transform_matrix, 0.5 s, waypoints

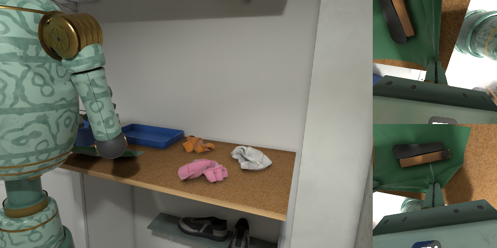R 324 -60 82, 15 2 -99, 47 -88 6, 2. L 281 98 57, 0 -1 -100, -100 0 0, 3. Base. Camera -486 -799 440, 87 42 -25, 43 -90 1
right matrix: 0.870 0.470 0.148 0.324 0.473 -0.881 0.015 -0.060 0.137 0.056 -0.989 0.082; gripper: 0.002
left matrix: -0.003 -1.000 -0.003 0.281 -1.000 0.003 -0.005 0.098 0.005 0.003 -1.000 0.057; gripper: 0.003
base: 0.000 0.000 0.000

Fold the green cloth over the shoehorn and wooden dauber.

right matrix: 0.829 0.534 0.169 0.288 0.541 -0.841 0.005 -0.072 0.145 0.087 -0.986 0.064; gripper: 0.004
left matrix: -0.004 -1.000 -0.001 0.270 -1.000 0.004 -0.006 0.102 0.006 0.001 -1.000 0.044; gripper: 0.005
